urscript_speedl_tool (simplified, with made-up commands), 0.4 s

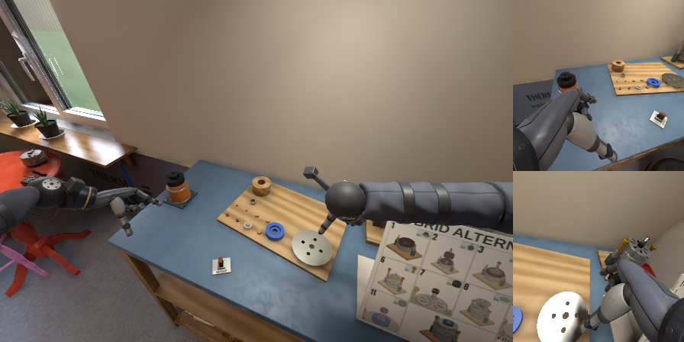R 227 465 380, -9 98 16, 82 -2 58, 69, tips 16 -12 123, 16 101 125, 6 44 74, -10 40 66, -21 39 60. L -334 475 404, 55 81 -20, -35 0 -94, 72, tips 15 12 123, 15 -105 124, 6 -44 74, -10 -40 66, -22 -39 60. Base. Camera 618, 0 60 80, 100 0 0

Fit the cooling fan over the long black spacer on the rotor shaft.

right: speedl(in_tool([0.072, -0.047, 0.012, 0.03, 0.00, -0.15]), a=5)
right: rq_move(70)
right: set_thumb([0.000, 0.000, 0.000])
right: set_index([0.000, 0.000, 0.000])
right: set_middle([0.000, 0.000, 0.000])
right: set_ring([0.000, 0.000, 0.000])
right: set_little([0.000, 0.000, 0.000])
left: speedl(in_tool([0.006, -0.004, 0.002, -0.01, 0.00, 0.01]), a=5)
left: rq_move(64)
left: set_thumb([0.000, 0.000, 0.000])
left: set_index([0.000, 0.000, 0.000])
left: set_middle([0.000, 0.000, 0.000])
left: set_ring([0.000, 0.000, 0.000])
left: set_little([0.000, 0.000, 0.000])
set_base([0.000, 0.000, -0.168])
